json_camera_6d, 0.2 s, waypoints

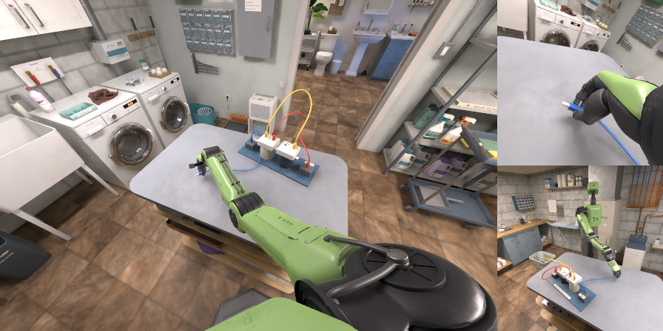R -231 31 834, -16 71 69, -43 -68 59, 10, tips 15 35 124, 24 59 125, 6 60 125, -10 41 58. Base. Head -21 47. Camera 678, 0 -68 -73
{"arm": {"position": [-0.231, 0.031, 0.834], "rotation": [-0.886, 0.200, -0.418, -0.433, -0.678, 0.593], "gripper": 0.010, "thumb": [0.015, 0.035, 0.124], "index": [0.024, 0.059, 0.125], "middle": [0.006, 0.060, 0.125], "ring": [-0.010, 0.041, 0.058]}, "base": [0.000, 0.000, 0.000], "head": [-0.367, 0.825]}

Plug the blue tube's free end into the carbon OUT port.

{"arm": {"position": [-0.232, 0.023, 0.825], "rotation": [-0.887, 0.200, -0.417, -0.432, -0.678, 0.594], "gripper": 0.000, "thumb": [0.017, 0.054, 0.117], "index": [0.022, 0.049, 0.121], "middle": [0.005, 0.051, 0.121], "ring": [-0.010, 0.041, 0.058]}, "base": [0.000, 0.000, 0.000], "head": [-0.368, 0.825]}
